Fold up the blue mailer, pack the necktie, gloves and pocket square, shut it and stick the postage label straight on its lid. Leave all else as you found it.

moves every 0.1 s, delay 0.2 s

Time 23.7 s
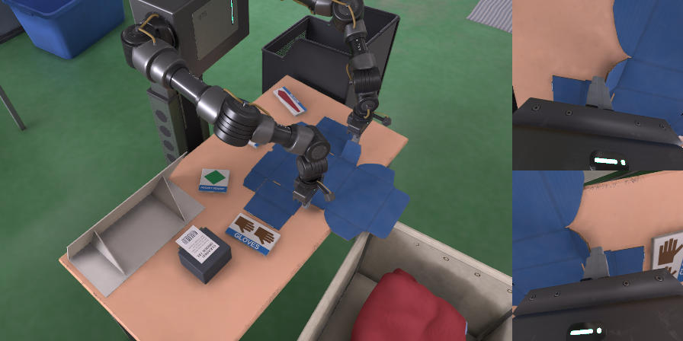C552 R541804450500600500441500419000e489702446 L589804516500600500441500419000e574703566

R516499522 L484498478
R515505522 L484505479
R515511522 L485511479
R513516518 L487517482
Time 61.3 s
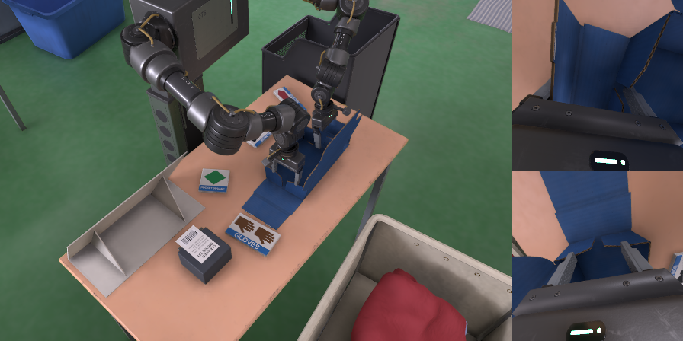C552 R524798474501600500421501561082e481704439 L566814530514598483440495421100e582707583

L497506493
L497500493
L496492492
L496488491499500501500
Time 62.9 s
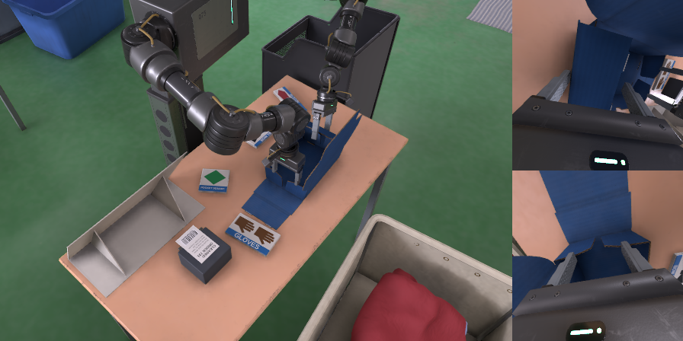C552 R524798474501600500421501561082e481704439 L557795518488585449448451431085e587707604

L506506504495499503500
L505506502498499501500
L502503499
hold
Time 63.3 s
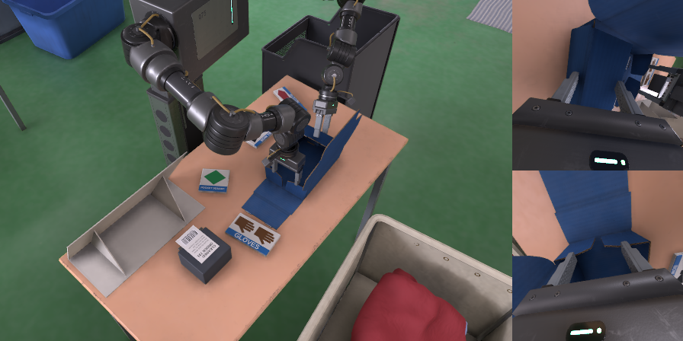C552 R524798474501600500421501561082e481704439 L558796519484579441451441435067e587711612

L501502498500500500492
hold
hold
hold
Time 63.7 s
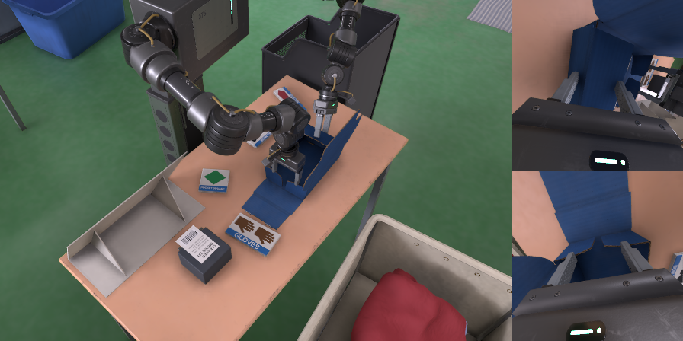C552 R524798474501600500421501561082e481704439 L558796519484579441451441436062e587711612

L501503498503499497497
L502508497506498492500
L502511496509497487500
L502513495510497485500
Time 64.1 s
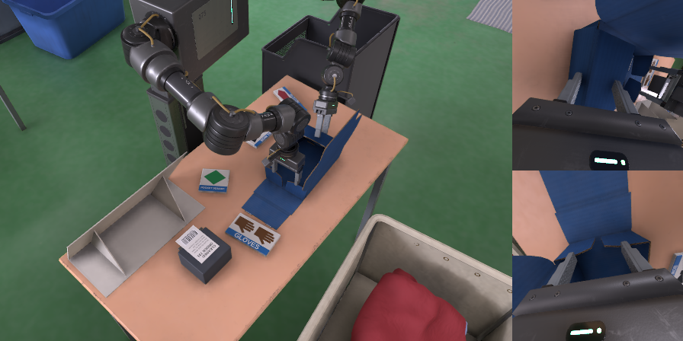C552 R524798474501600500421501561082e481704439 L558797519485580441451443435056e587711611

L502513495511497484500e494494457
L502515496511497484500e490494451
L503515496511497483500
L503516497512498484500
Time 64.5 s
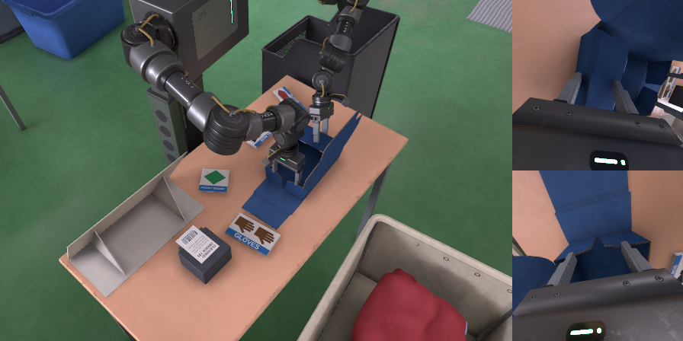C552 R524798474501600500421501561082e481704439 L558801518507588454443465425056e584708593

L503516498512499484488
L504518499511499485500
L506517501510500486480
L507514502509500487500
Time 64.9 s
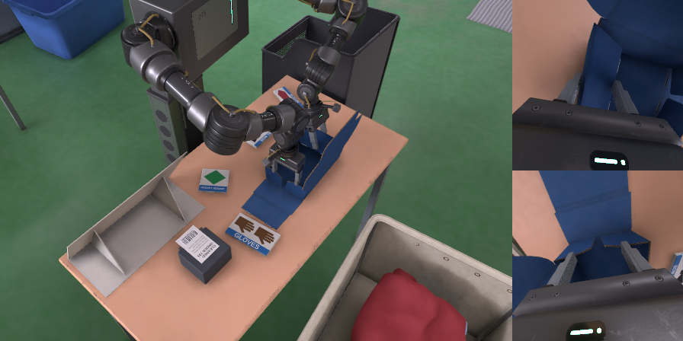C552 R524798474501600500421501561081e481704439 L559807517528590468440490421056e577710573

L505510501508500490490
L504509502507500493490
L503508501506499496490
L503508501505499498490
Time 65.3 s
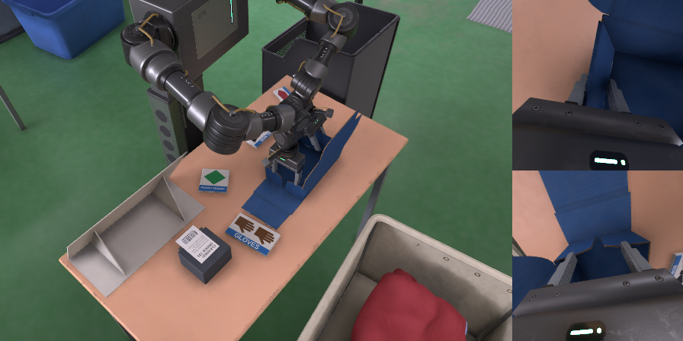C552 R524798474501600500421501561081e481704439 L561810519542588477439509421034e571711564

L503508501503499499490
L503508501503499499490
L503508500503499499490
L502508500502499499490
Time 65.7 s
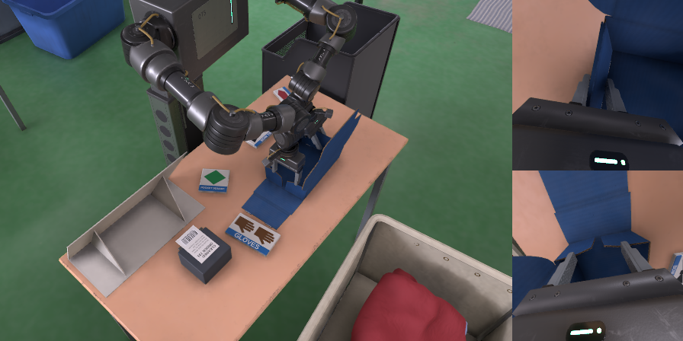C552 R524798474501600500421500561081e481704439 L562810520543587478439511421026e571711564

L502507499501499500490
L502507499500499501490
L502506499499499501490
L502506499499499502492
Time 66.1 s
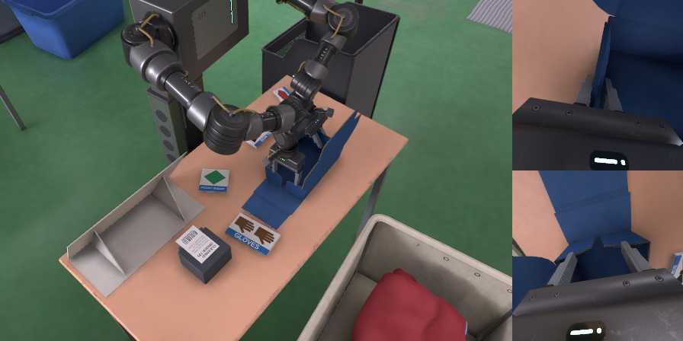C552 R524798474500600500421500561081e481704439 L562810521542588477439508421018e573711567

L502505500498499502493
L503504500499499502494
L503503500500499501495
L502503499500500500495
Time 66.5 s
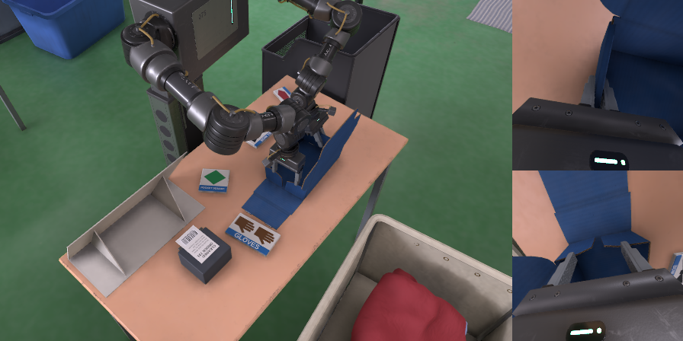C552 R524798474500600500421500561081e481704439 L562811521538588471439500421009e576712573

L502503499
hold
hold
L502503499
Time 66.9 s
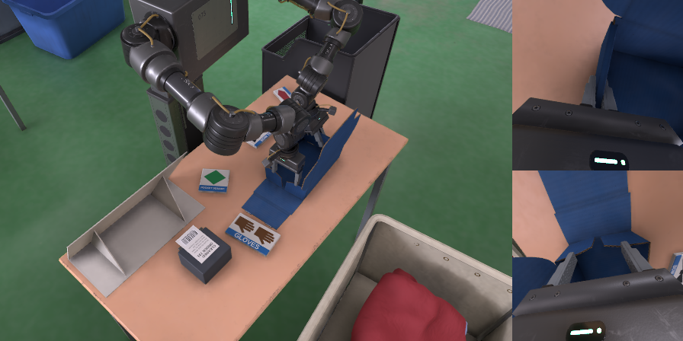C552 R524798473500600500421500561081e481704439 L562811521538588472439500420008e576712573

L502503500500500501510
L503504501500500501506
L503505501
L504507502
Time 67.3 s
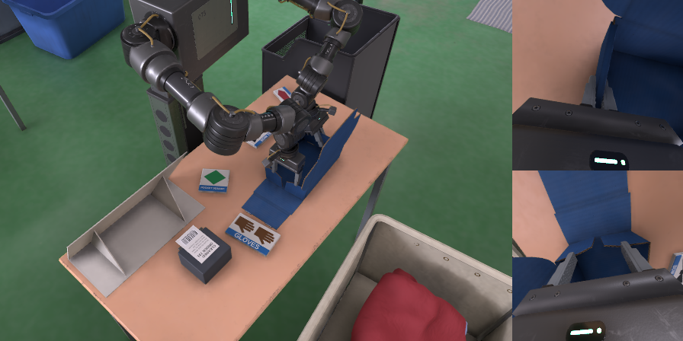C552 R524798473500600500421500561081e481704439 L562811521538588472439500420008e576712573

L504507502
L504510502
L504513502
L504516502
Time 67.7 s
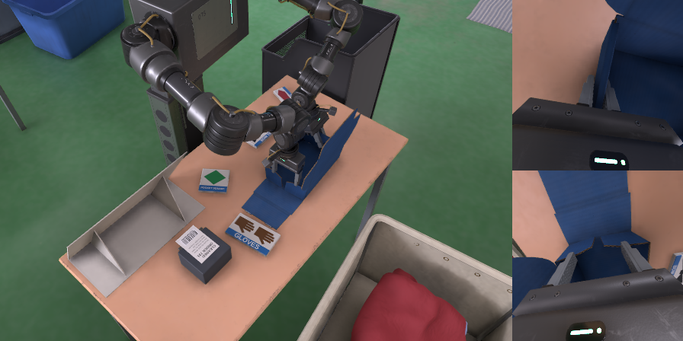C552 R524798473500600500421500561081e481704439 L562812521537588471439499420015e576713574

L505517502e497508499
L505518502e497509499
L506517501e497511500
L506516501498500496500e497513501
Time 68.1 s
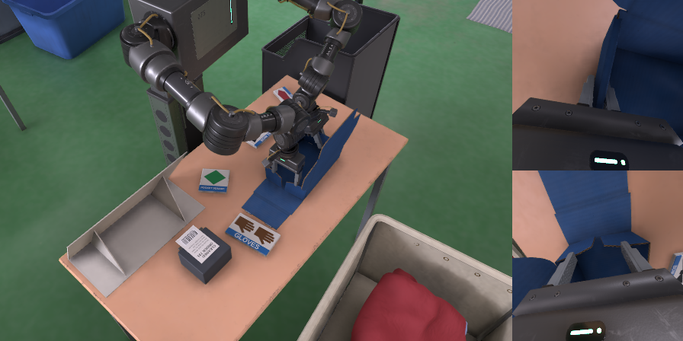C552 R524798473500600500421500561081e481704439 L562813521534590473440499420014e576712573

hold
hold
hold
hold
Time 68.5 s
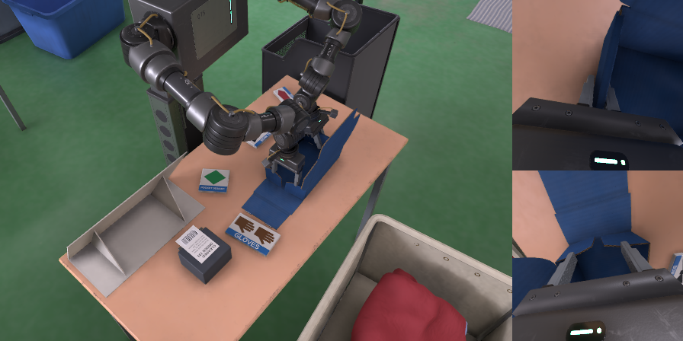C552 R524798473500600500421500561081e481705439 L562814522533591474440500420014e576712573

hold
hold
hold
hold
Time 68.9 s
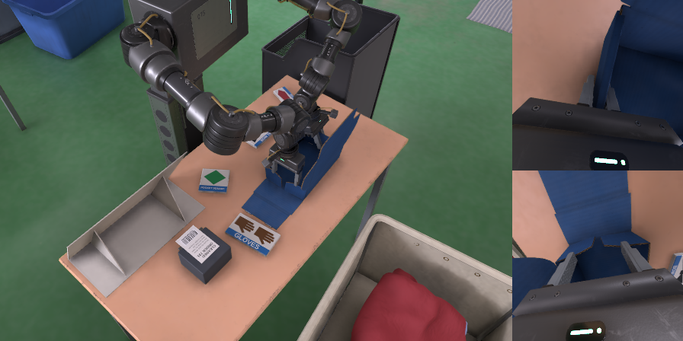C552 R524798473500600500421500561081e481705439 L562814522533591475440500420014e576712573

hold
hold
hold
hold
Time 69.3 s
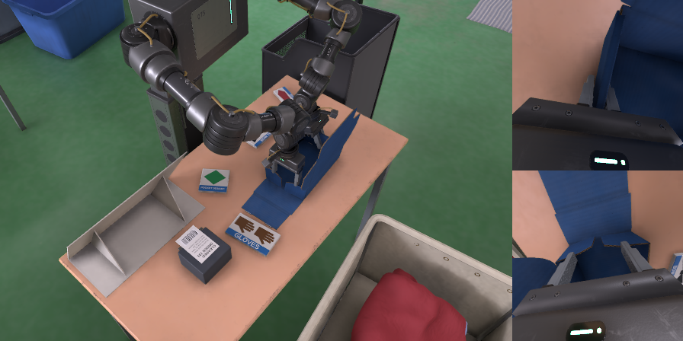C552 R524798473500600500421500561081e481705439 L562814522533591475440500420014e576712573

L507513500
L506509499
L506503498
L505499497497500494500
L505496497498500494486
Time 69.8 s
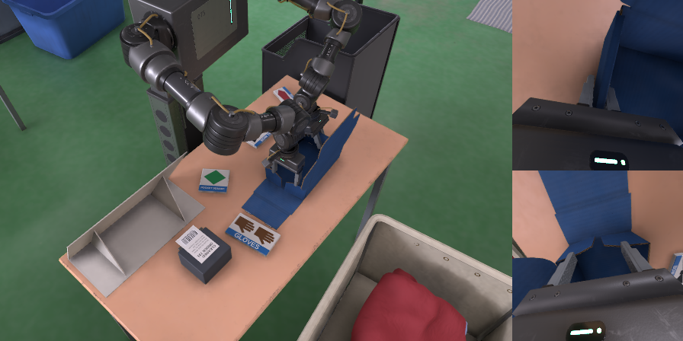C552 R524799473500600500421500561081e481705439 L562814522533591475440500420014e576712573

L504497497500501494500
L504498498502500495500
hold
hold
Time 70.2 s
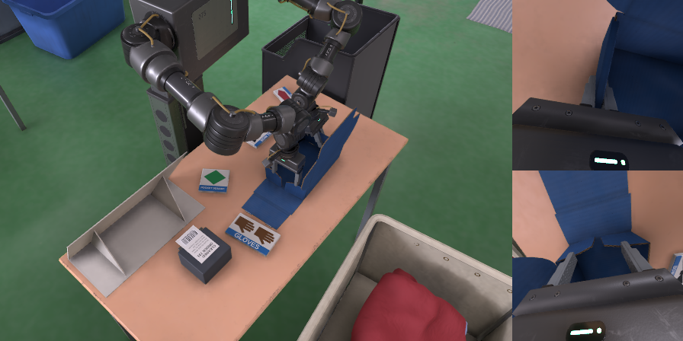C552 R524799473500600500421500561081e481704439 L562812521537589474439502420009e575712571

L504502499499500497500
L504502499498500498500
L504501499497499499500
L504500499497499499500
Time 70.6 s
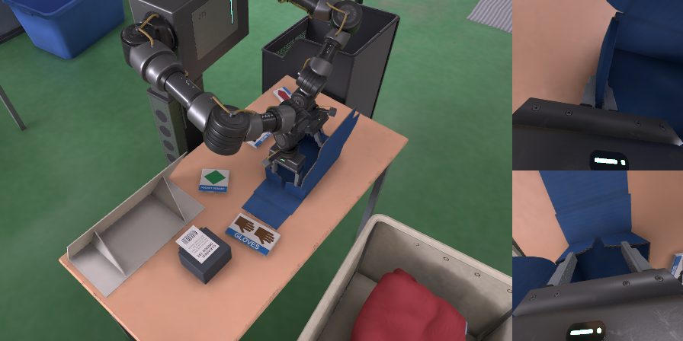C552 R524799473500600500421500561082e481704439 L562811521537589474439502421009e575711572

L504500499
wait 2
L504501500498500498510
L504501500498500498505
L504502501
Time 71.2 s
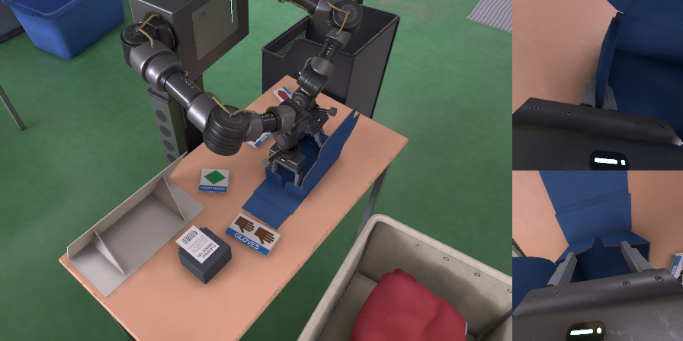C552 R524799473500600500421500561082e481704439 L562812521536589473440501420008e576712572

L503504500
L503507500
L503511501
L503514501
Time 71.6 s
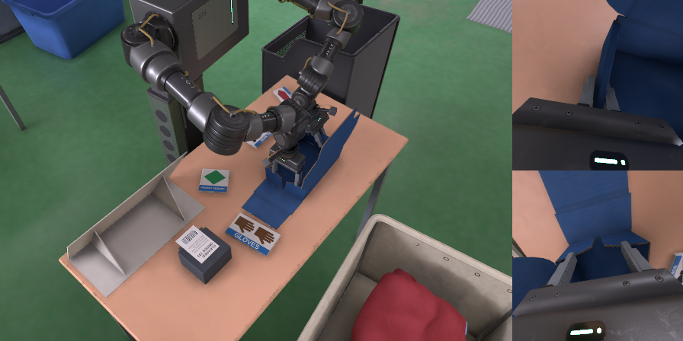C552 R524799473500600500421500561082e481704439 L563812521537588472440500420014e576712573

L503516501
L503517501
L504517500
hold
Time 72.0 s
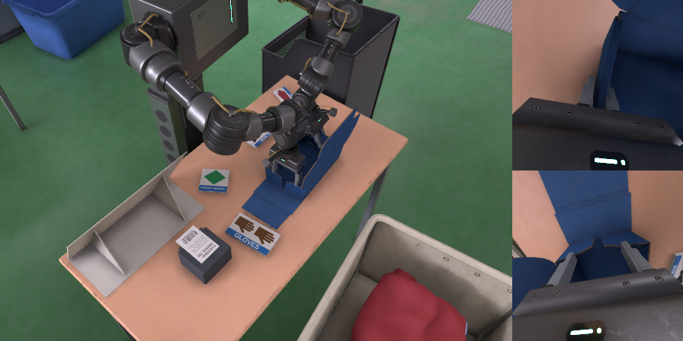C552 R524799473501600500421500561082e481704439 L562813522536589473440500420014e576713574

L505515500
hold
hold
hold
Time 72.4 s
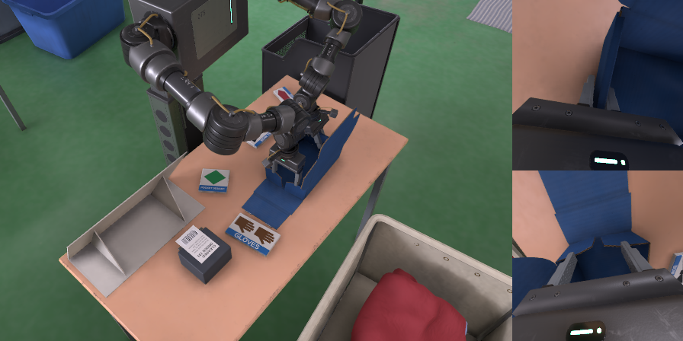C552 R524799473500600500421500561081e481705439 L562814522534591474440500420014e576713574

hold
hold
hold
hold
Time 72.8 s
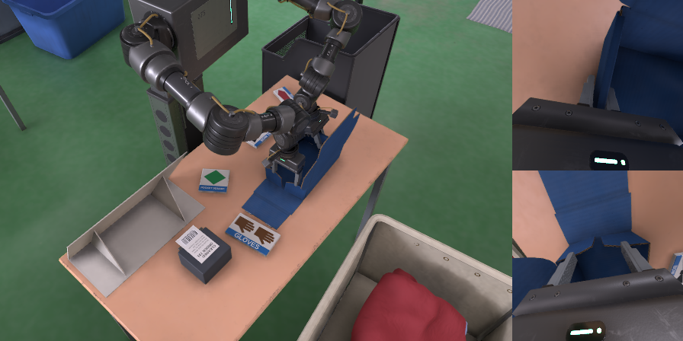C552 R524799473500600500421500561081e481705439 L562814522533591474440500420014e576713574

hold
R498514501
hold
hold
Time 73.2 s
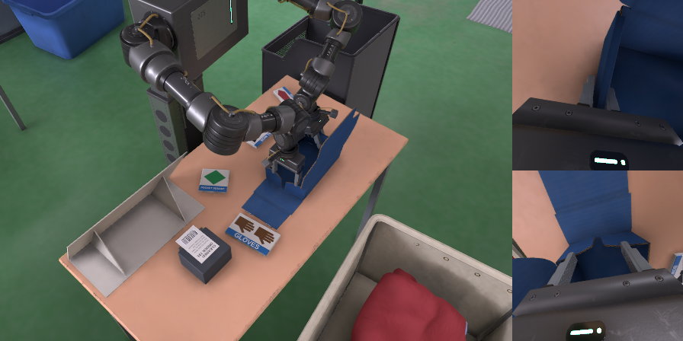C552 R524799473500600500421500561081e481705439 L562814522533591475440500420014e576713574

L506508499
L505503498
L505498497497500494500
L504495497498500494486
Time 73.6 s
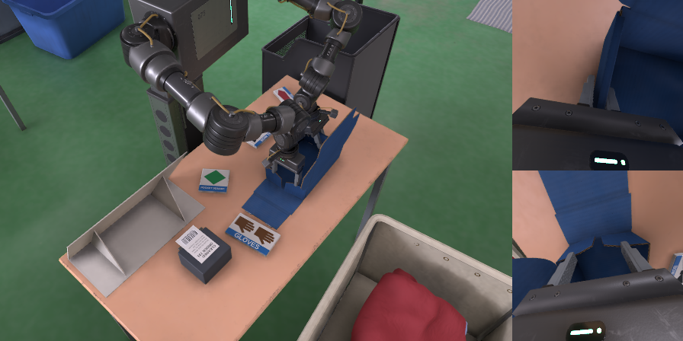C552 R524799473500600500421500561081e481705439 L562814522534590474440500420014e576713574

L504496497500500495500
L502498498502500496500
hold
hold
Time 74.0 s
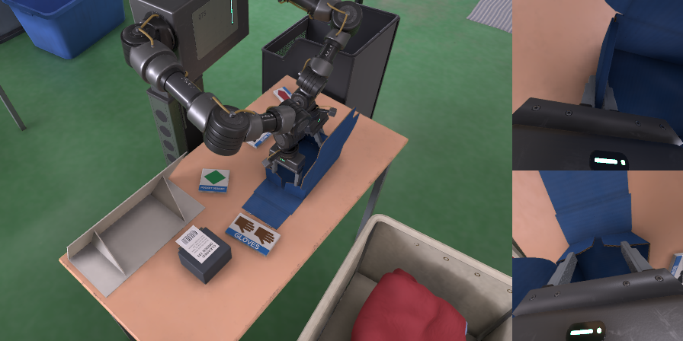C552 R524799473500600500421500561081e481704439 L562812521538589474439502420009e575712572

L503502499500500498500
L503502499498500499500
L503501499498500500500
L503501499497499500500
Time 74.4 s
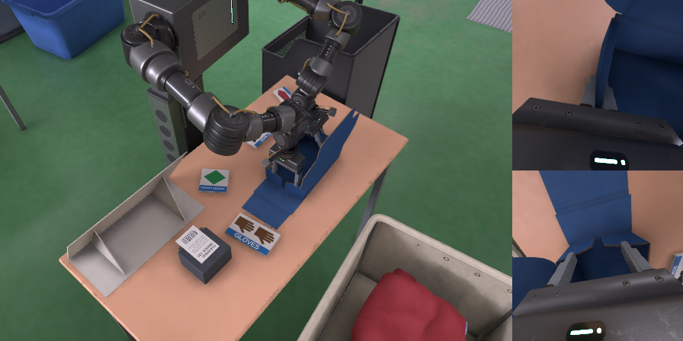C552 R524799473500600500421500561081e481704439 L562812521538589474439502421009e575712572

hold
L503500499
hold
hold
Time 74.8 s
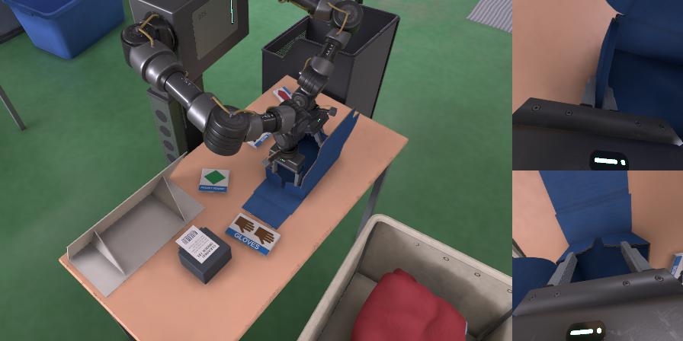C552 R524799473500600500421500561081e481704439 L562812521537589473440501420009e576712573

hold
L503501500499500499510
L503502501499500499505
L504503501
L504504502
L502506501
L502510501
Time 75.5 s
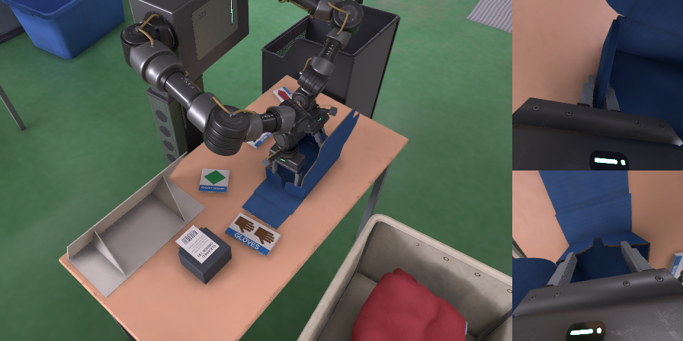C552 R524799473500600500421500561081e481704439 L563812522537588472440500420014e576713574

L502513501
L502515501e498508499
L503516501e498508499
L503517501
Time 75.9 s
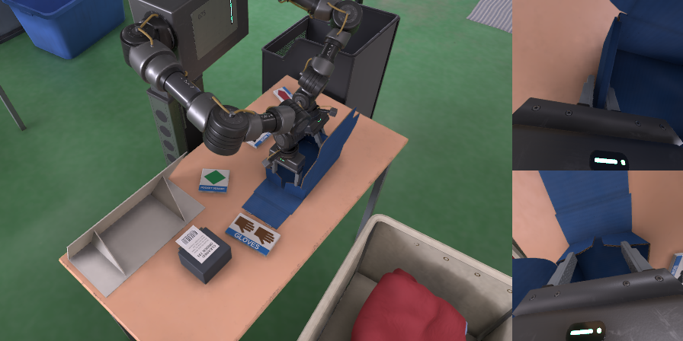C552 R524799473501600500421500561081e481705439 L563813522536589472440500420014e576713574

hold
L504515500
hold
hold
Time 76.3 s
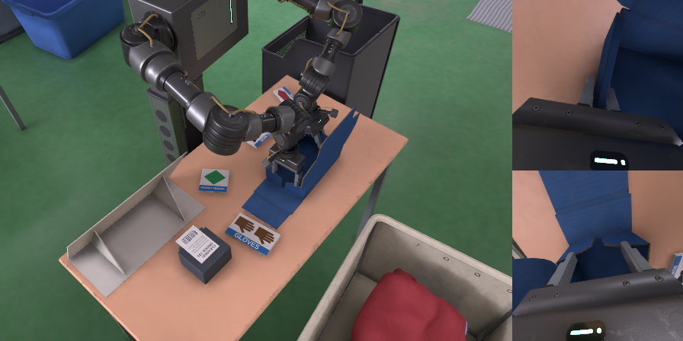C552 R524799473501600500421500561081e481705439 L562814522534591474439500420014e576713574

L505509499
R498514501500500500497 L504503500
L504499499
R498514501500500500494 L503497499
L503497499497499496500
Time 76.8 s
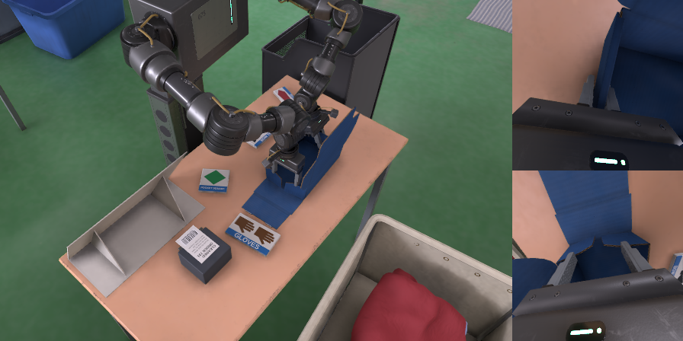C552 R524799473501600500421500561077e481705439 L562813522534590474439500420014e576713574

L502498499
L502499500
hold
hold
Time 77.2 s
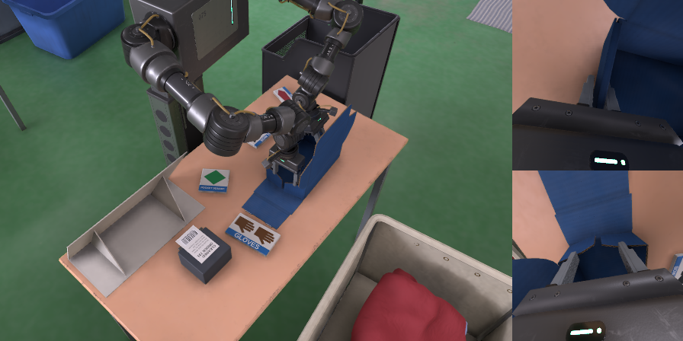C552 R524799473501600500421501561073e481705439 L563812522537589472440500420014e576713574

hold
L500500500502500499486
L500500500503500498500
hold
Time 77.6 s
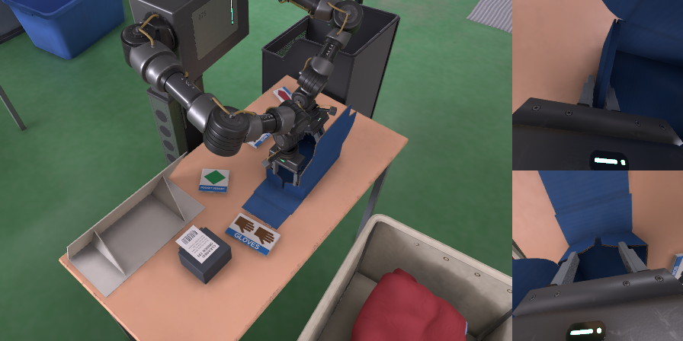C552 R524799473501600500421501561073e481705439 L563812522538588472440500420014e576713574

hold
R498512501500500501500 L502501500499499500500
L502501500498499501505
L502501500
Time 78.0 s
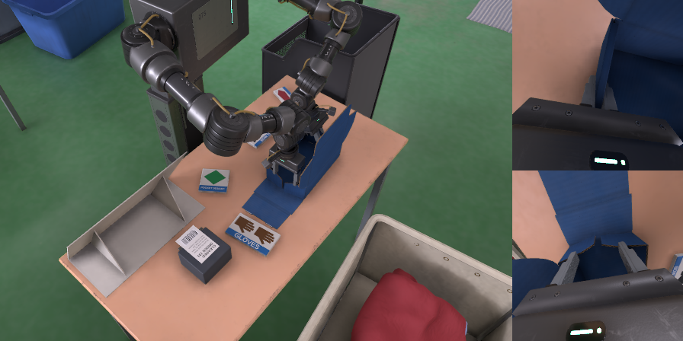C552 R524799473501600500421501561073e481705439 L562812522538588473440502420009e575712572

L501502500
L501503500
L502505501
L502507501
